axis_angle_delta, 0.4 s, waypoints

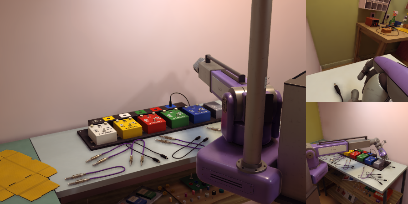R 506 -622 104, 21 -45 -87, -93 -37 -3, 9, tips 18 28 104, 18 68 105, 7 36 86, -9 31 79, -18 32 70. Base. Camera -518 1175 797, 61 -72 -34, -77 -64 -2

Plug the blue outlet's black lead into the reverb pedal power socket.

position: -0.1 -0.2 -0.1; rotation: 0.93 -0.30 0.21 0.1; thumb: 0.0 0.0 0.0; index: 0.0 0.0 0.0; middle: 0.0 0.0 0.0; ring: 0.0 0.0 -0.1; little: 0.0 0.0 0.0
base: -2.7 -5.7 0.0
